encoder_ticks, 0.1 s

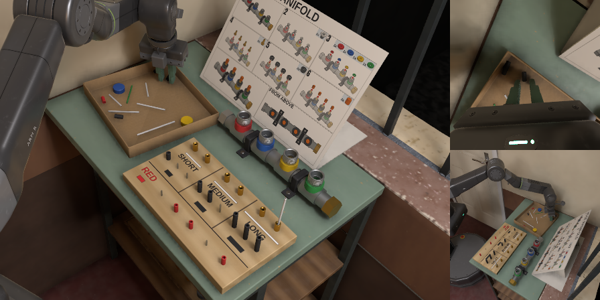R joints -16 78 31 -1 61 3, 823 147 22, 16 4 -99, 22 -97 0, 19. Torso joints 471. Base. Camera -67 -443 855, 63 29 -72, 47 -88 7
1867,2937,2400,2041,2744,2085,19,471,0,0,2048

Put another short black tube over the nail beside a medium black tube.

1867,2902,2453,2040,2686,2087,19,471,0,0,2048
